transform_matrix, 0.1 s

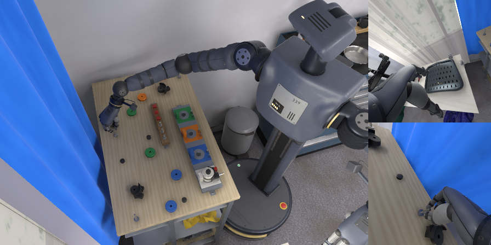R 562 -563 53, -1 0 -100, 99 10 -1, 0, tips 15 37 125, 16 58 126, 6 44 74, -10 40 66, -21 39 60. L 380 360 400, 0 0 -100, -100 0 0, 96, tips 15 12 123, 21 -106 124, 4 -106 125, -13 -107 122, -28 -104 102. Base. Camera 809 235 1199, -38 -43 -82, -75 66 0
right matrix: -0.105 0.994 -0.006 0.562 0.995 0.105 0.001 -0.563 0.001 -0.006 -1.000 0.053; gripper: 0.000; thumb: 0.015 0.037 0.125; index: 0.016 0.058 0.126; middle: 0.006 0.044 0.074; ring: -0.010 0.040 0.066; little: -0.021 0.039 0.060
left matrix: 0.001 -1.000 -0.001 0.380 -1.000 -0.001 0.000 0.360 0.000 0.001 -1.000 0.400; gripper: 0.096; thumb: 0.015 0.012 0.123; index: 0.021 -0.106 0.124; middle: 0.004 -0.106 0.125; ring: -0.013 -0.107 0.122; little: -0.028 -0.104 0.102
base: 0.000 0.000 0.000

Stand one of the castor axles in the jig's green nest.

right matrix: -0.105 0.994 -0.007 0.562 0.995 0.105 0.001 -0.563 0.002 -0.006 -1.000 0.053; gripper: 0.001; thumb: 0.016 0.040 0.123; index: 0.016 0.054 0.124; ring: -0.010 0.040 0.065; little: -0.021 0.040 0.059
